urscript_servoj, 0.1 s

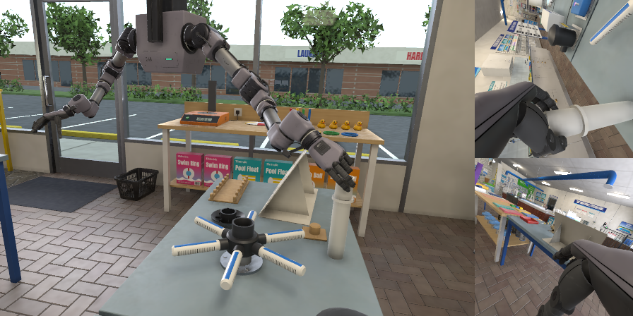R joints -51 58 106 -37 -39 133, 322 -526 213, 38 0 -93, 65 -71 26, 96, tips 15 -12 123, 26 105 124, 5 106 125, -16 106 122, -40 102 103. L joints 8 51 41 -4 -33 20, 315 889 232, -37 60 -71, -85 -53 0, 42, tips 15 -17 124, 23 -74 125, 5 -73 125, -11 -40 65, -27 -38 58. Torso joints 601. Base. Camera 1174 1000 497, -86 -45 -25, -48 88 4
servoj([-0.8979, 1.0081, 1.8501, -0.6532, -0.6778, 2.3296]) # right
rq_move(0) # right
set_thumb([0.015, -0.012, 0.123]) # right
set_index([0.026, 0.105, 0.124]) # right
set_middle([0.005, 0.106, 0.125]) # right
set_ring([-0.016, 0.106, 0.122]) # right
set_little([-0.040, 0.102, 0.103]) # right
servoj([0.1321, 0.8944, 0.7080, -0.0775, -0.5704, 0.3406]) # left
rq_move(144) # left
set_thumb([0.015, -0.017, 0.124]) # left
set_index([0.023, -0.074, 0.125]) # left
set_middle([0.005, -0.073, 0.125]) # left
set_ring([-0.011, -0.040, 0.065]) # left
set_little([-0.027, -0.038, 0.058]) # left
set_torso([0.601])
set_base([0.000, 0.000, 0.0000])

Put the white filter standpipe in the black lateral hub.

servoj([-0.8967, 1.0059, 1.8503, -0.6528, -0.6774, 2.3270]) # right
servoj([0.1144, 0.9061, 0.7370, -0.0587, -0.5884, 0.3395]) # left
rq_move(187) # left
set_thumb([0.018, -0.049, 0.115]) # left
set_index([0.022, -0.057, 0.121]) # left
set_middle([0.005, -0.058, 0.119]) # left
set_ring([-0.011, -0.040, 0.062]) # left
set_little([-0.027, -0.038, 0.056]) # left
set_base([0.000, 0.000, -0.0003])
